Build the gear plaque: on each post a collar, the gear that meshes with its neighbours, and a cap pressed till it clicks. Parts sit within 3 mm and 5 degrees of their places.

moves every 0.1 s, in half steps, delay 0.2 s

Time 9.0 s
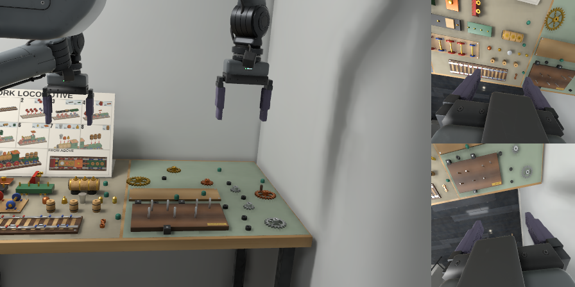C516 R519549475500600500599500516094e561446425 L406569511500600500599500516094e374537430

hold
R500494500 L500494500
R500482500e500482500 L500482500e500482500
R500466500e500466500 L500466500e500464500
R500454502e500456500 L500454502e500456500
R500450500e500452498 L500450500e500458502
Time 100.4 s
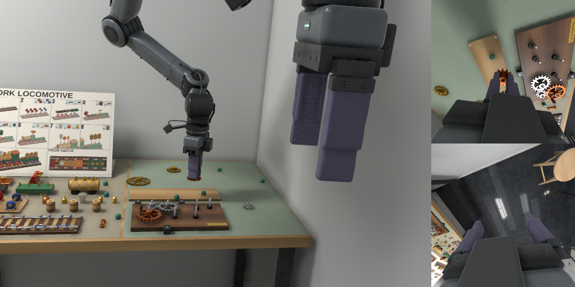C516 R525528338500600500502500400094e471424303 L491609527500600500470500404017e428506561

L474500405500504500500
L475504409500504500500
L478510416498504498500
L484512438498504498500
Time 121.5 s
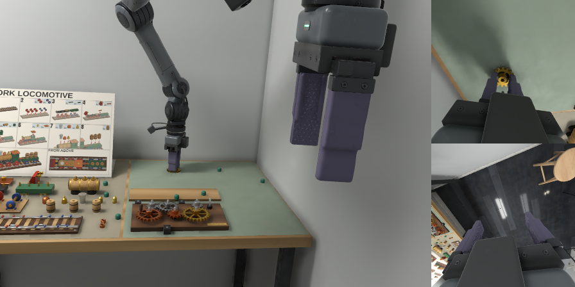C516 R525528338500600500502500400094e471424303 L471626594500600500477500403027e437493576

hold
hold
hold
hold
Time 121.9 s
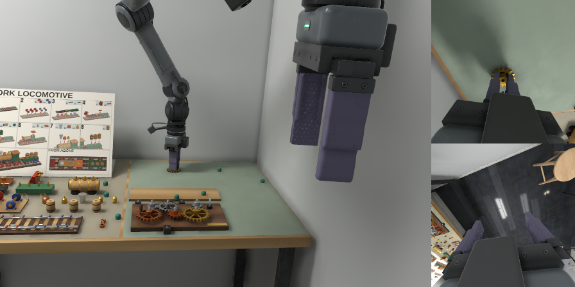C516 R526528338500600500502500400094e471424303 L471626594500600500477500403017e437493576

L500480500
L500460498
L503452493
L509452478500498500500
L519446454
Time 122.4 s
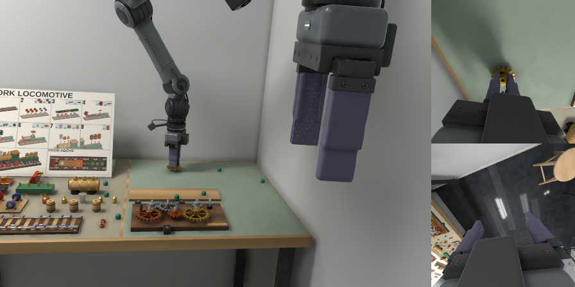C516 R525528338500600500502500400094e471424303 L471620593500600500477500403016e434486579

L528442435500496500500
L537462415
L541488402498496500500
L544500396
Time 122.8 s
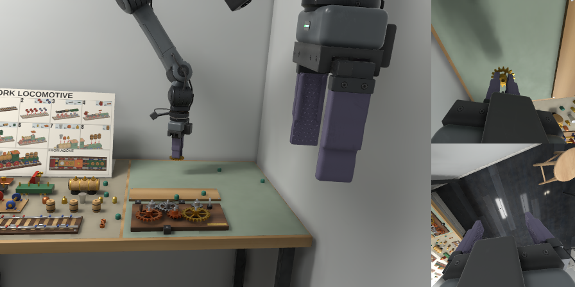C516 R526528338500600500502500400094e471424303 L476609582500600501480501402016e433478583

L546502397500498498500
L544500397500498498500
L542500396498496500500
L544500397
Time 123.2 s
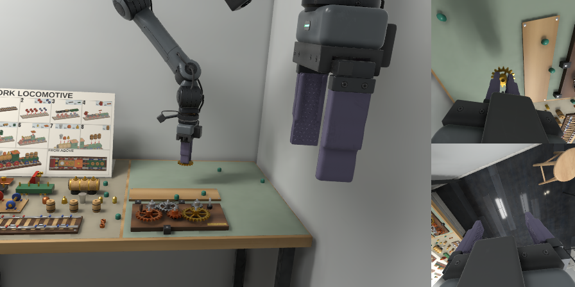C516 R526528338500600500502500400094e471424303 L485609559500600500482500402016e433488577

L544500397500498500500
L542500398500496500500
L542500398
L543504402500496500500
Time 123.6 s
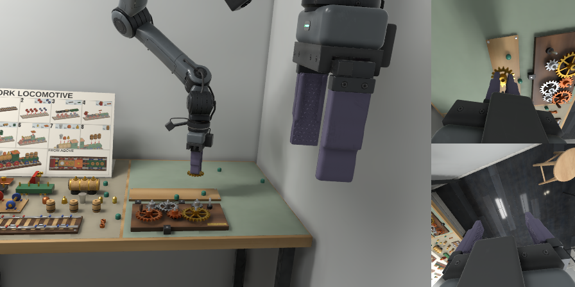C516 R526528338500600500502500400094e471424303 L495609537500600500484500401016e436503568

L540510408
L527512433500498500500
L516510461
L508504485
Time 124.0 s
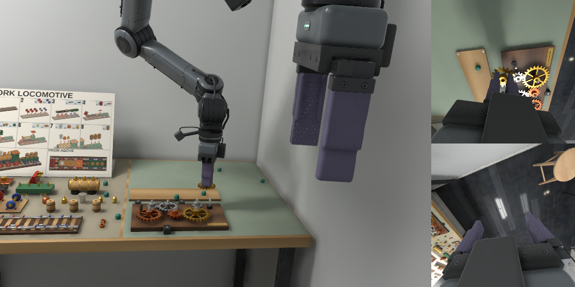C516 R526528338500600500502500400094e471424303 L504610515500600500487500401016e442515555

hold
hold
L498500500
L500502500
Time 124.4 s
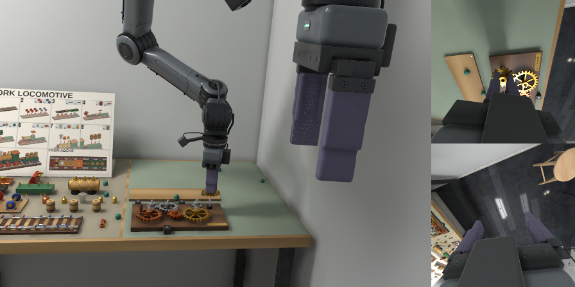C516 R525528338500600500502500400094e471424303 L505611512500600500487500401016e443516554

L500510500500498500500
L500518502
L500520502
L500518500
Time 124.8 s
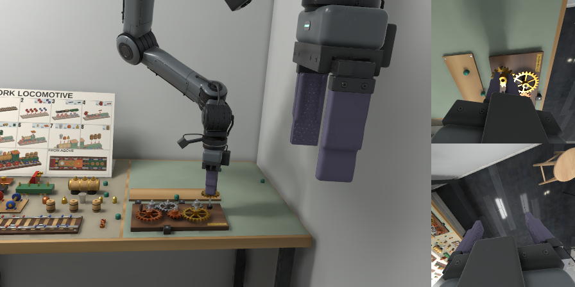C516 R526528338500600500502500400094e471424303 L505613512500600500488500401016e443516554

L498520498
L500522500
L500520502
L500514500
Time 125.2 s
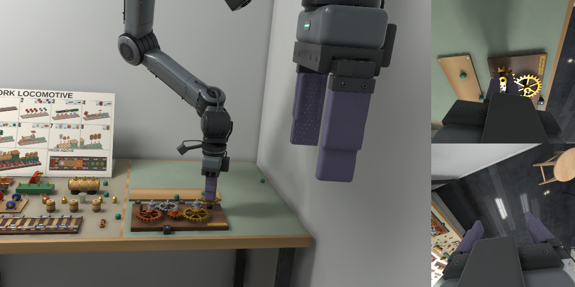C516 R526528338500600500502500400094e471424303 L505619512500600500488500401016e444517553

L500510500
L500508500500500500510
hold
hold
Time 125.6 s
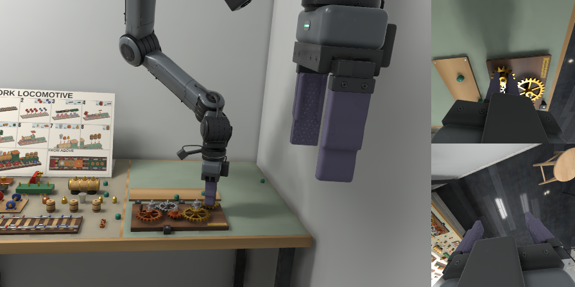C516 R526528338500600500502500400094e471424303 L505621512500600500488500401016e445517553

hold
hold
hold
hold
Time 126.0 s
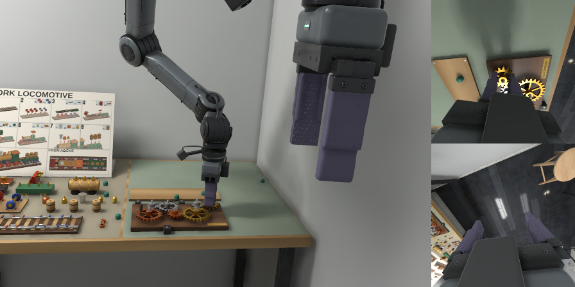C516 R526528338500600500502500400094e471424303 L505621512500600500488500401026e445517553

hold
L500492500
L500482500
L500474500
L500470502e496494511
L497472517
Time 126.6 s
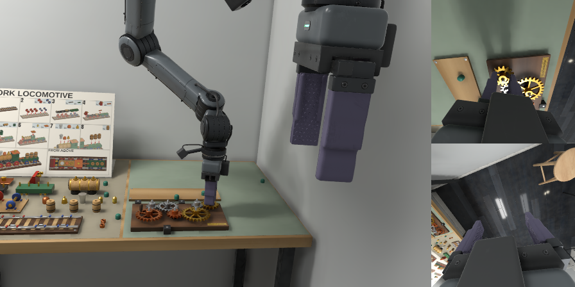C516 R526528338500600500502500400094e471424303 L505618512500600500488500401026e444517553

L494478535
L487484559
L485488580500502500500
L482500588
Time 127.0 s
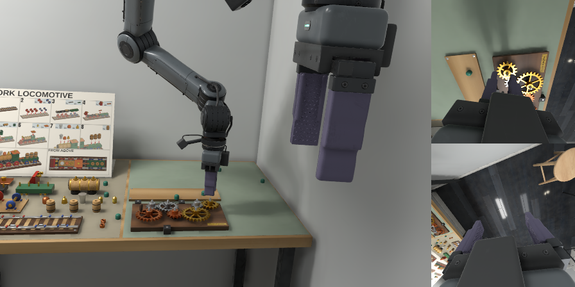C516 R526528338500600500502500400094e471424303 L503612520500600500488500401026e442513559

L485510582
L489512559500502500500
L492510536
L497506517
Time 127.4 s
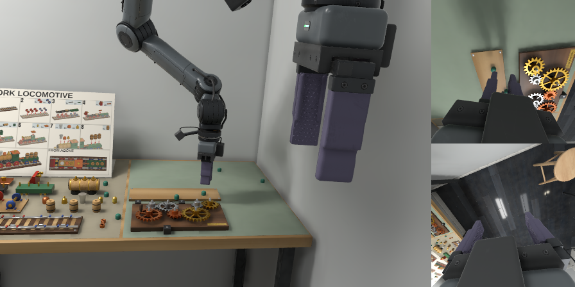C516 R526528338500600500502500400094e471424303 L500613535500600500487500401026e440505566

hold
hold
hold
L502520498
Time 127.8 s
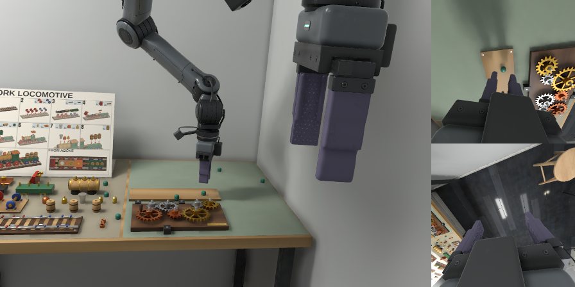C516 R526528338500600500502500400094e471424303 L500614539500600500486500401026e440505567

L502540498
L502542498
L500536500
L500528500500500500500
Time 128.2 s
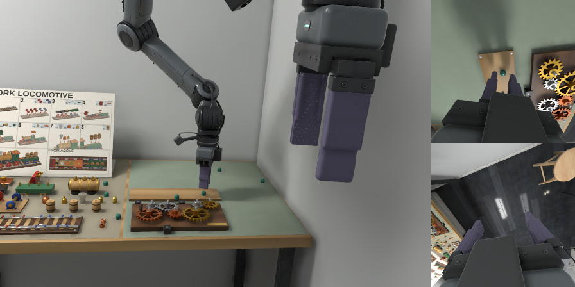C516 R525528338500600500502500400094e471424303 L500622539500600500486500401026e441508564

L500520498500500500473
L500512500
hold
hold
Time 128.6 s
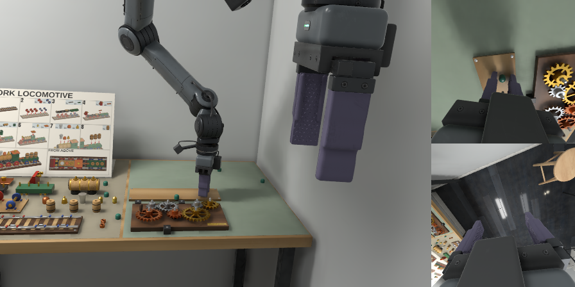C516 R526528338500600500502500400094e471424303 L500626539500600500486500401017e442510562

L500500500
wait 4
L500480500
L500460498
L499458494
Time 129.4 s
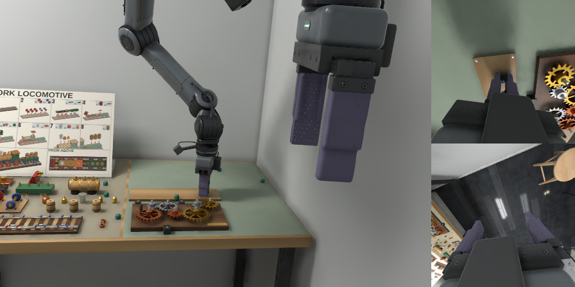C516 R526528338500600500502500400094e471424303 L500625538500600500486500401014e442509563

L497464480
L496458462
L493452446
L491466431
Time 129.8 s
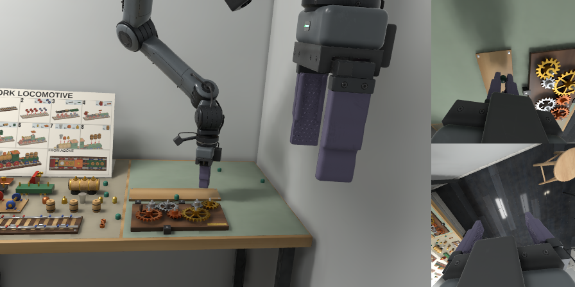C516 R526528338500600500502500400094e471424303 L500616535500600500486500401014e439506565

L487488421
L486502417
L490506425
L493506444
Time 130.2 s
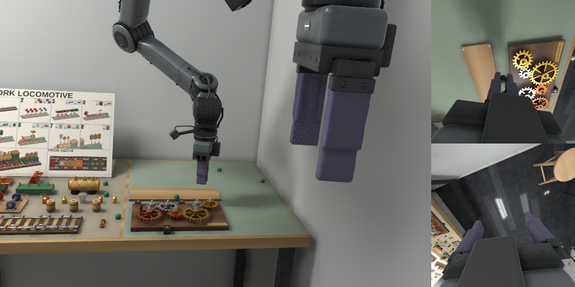C516 R526528338500600500502500400094e471424303 L497610520500600500486500401014e437510560

L496504466
L497502484
hold
L500500500
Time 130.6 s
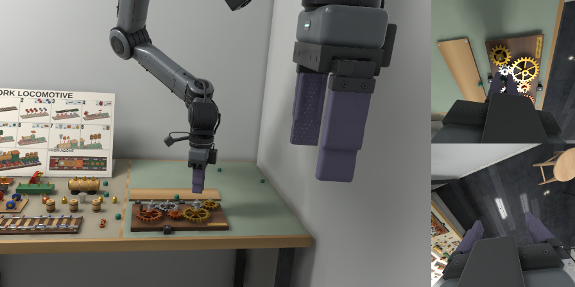C516 R525528338500600500502500400094e471424303 L496611509500600500486500401014e437513556

hold
hold
L500510500
L500520500
L500522500
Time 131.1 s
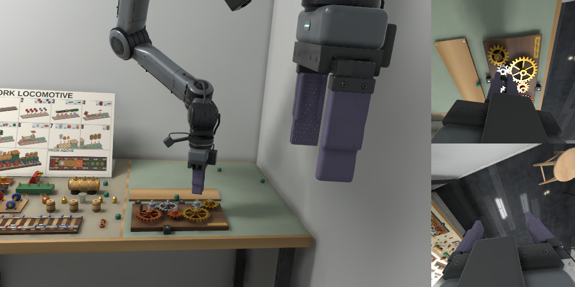C516 R525528338500600500502500400094e471424303 L496611509500600500486500401014e437513556

L500518500
L500516502
L500514500
L500514500
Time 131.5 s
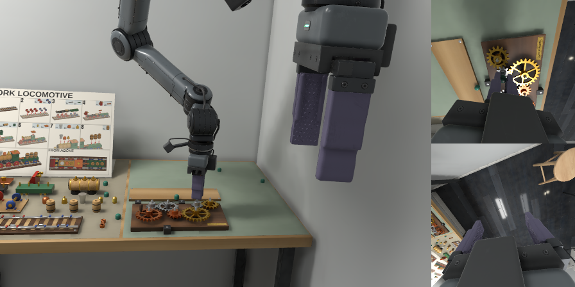C516 R526528338500600500502500400094e471424303 L495616509500600500486500401014e438514555

L500516500
hold
hold
L500504500
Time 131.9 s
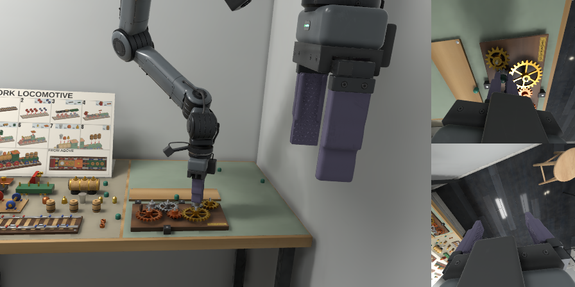C516 R525528338500600500502500400094e471424303 L496618509500600500486500401014e439514555

L500496500500500500510e505498505
hold
hold
hold
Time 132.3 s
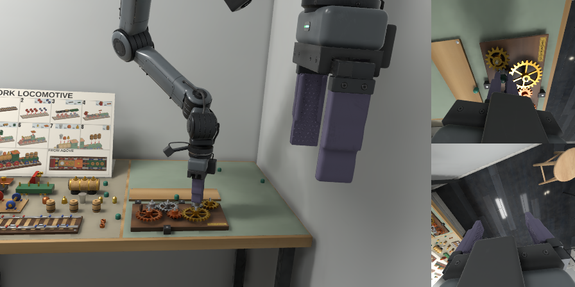C516 R526528338500600500502500400094e471424303 L496618509500600500486500401014e440514556

hold
hold
L498500500
hold
hold
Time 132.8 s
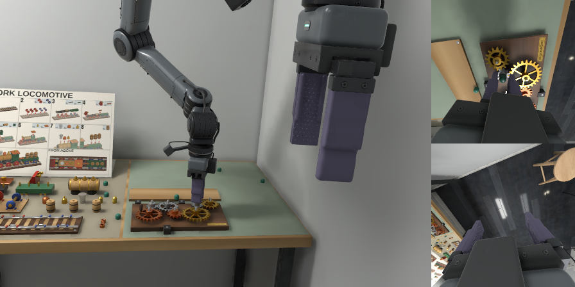C516 R526528338500600500502500400094e471424303 L496617509500600500486500401024e439514556

hold
L500486500
L498472502
L490476512500508500500
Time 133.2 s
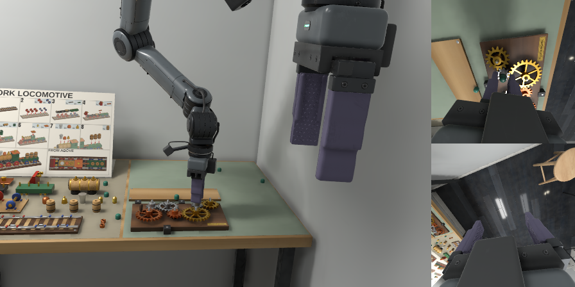C516 R526528338500600500502500400094e471424303 L496616509500600500486500401024e439514556

L480484526500518500500
L465488544500524500500
L451494559500530502500
L447504561500532502500
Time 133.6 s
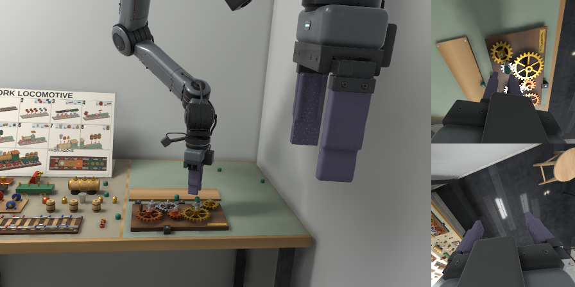C516 R526528338500600500502500400094e471424303 L490612516500600500472500404024e437508563

L453512556500530500500
L462512543500526500500
L478510526500520500500
L491506510500512500500
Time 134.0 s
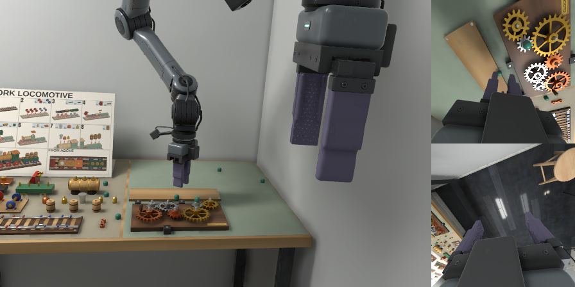C516 R525528338500600500502500400094e471424303 L480614527500600500452500412024e437497572

hold
hold
L502520500500502500500
L502540500500506498500
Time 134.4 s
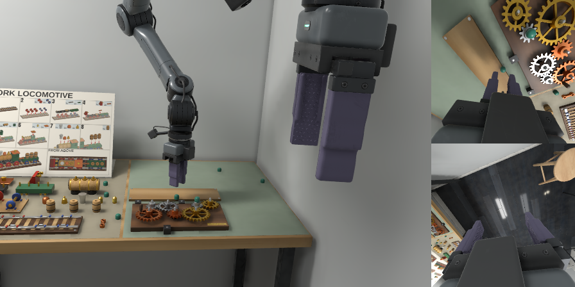C516 R526528338500600500502500400094e471424303 L480614528500600500449500414024e437496573

L500542498
L500534500500504500500
L502526502
L500520500500500500476
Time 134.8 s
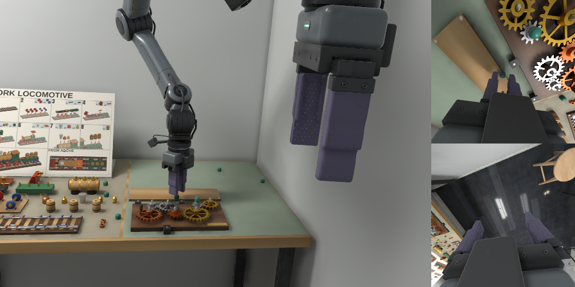C516 R525528338500600500502500400094e471424303 L480623528500600500446500416024e438501570

L498512498
L500506500
hold
hold
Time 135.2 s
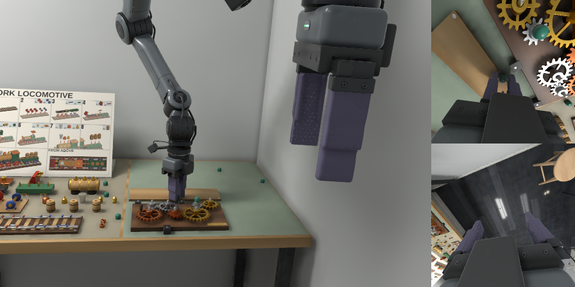C516 R525528338500600500502500400094e471424303 L480626528500600500446500416024e438503568

hold
hold
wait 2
L500480500
L500460498
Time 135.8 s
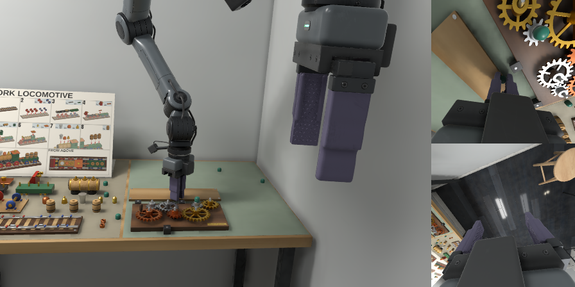C516 R526528338500600500502500400094e471424303 L480626528500600500446500416014e438503568

L501456494
L501460480
L503454455498498500500
L503452433
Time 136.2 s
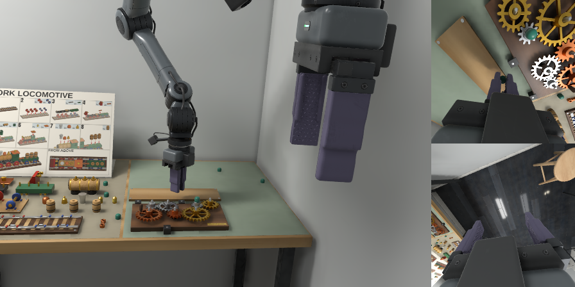C516 R526528338500600500502500400094e471424303 L480617526500600500446500416014e437499571

L504470416500498500500
L505490408500496500500
L505502406
L506506414500498500500
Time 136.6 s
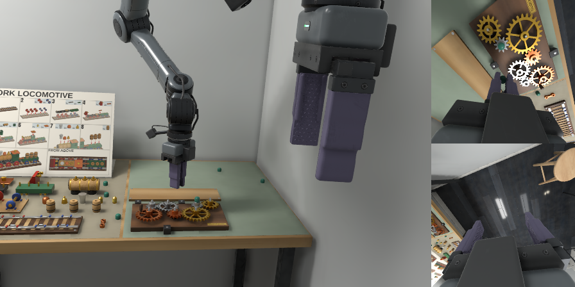C516 R526528338500600500502500400094e471424303 L481610508500600500448500415014e435504566

L504506437
L502504461500498500500
L501502484
hold
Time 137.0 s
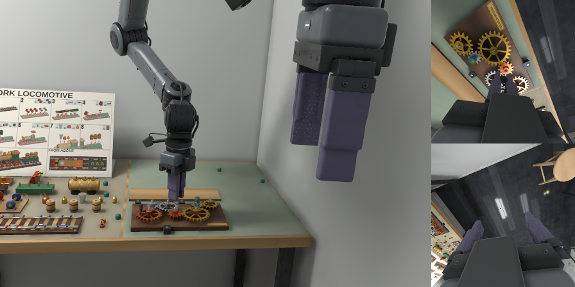C516 R525528338500600500502500400094e471424303 L482611494500600500449500414014e436512557

hold
hold
hold
L498510500
L498522500
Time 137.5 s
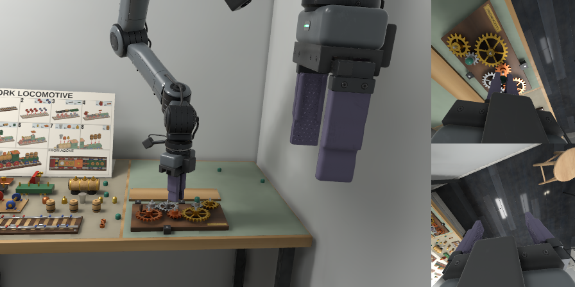C516 R526528338500600500502500400094e471424303 L482611493500600500449500414014e436512557

L500522500
L502518500
L500516500
L500514500e512504498
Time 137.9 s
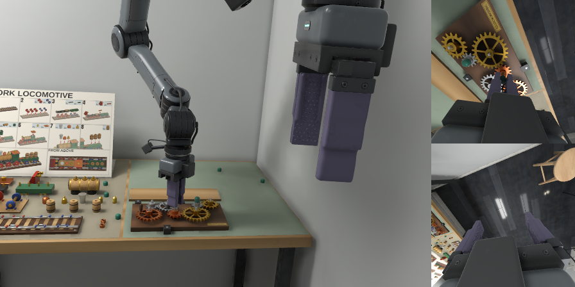C516 R526528338500600500502500400094e471424303 L482615493500600500449500414014e438513556

L500514500
L500516500
hold
hold
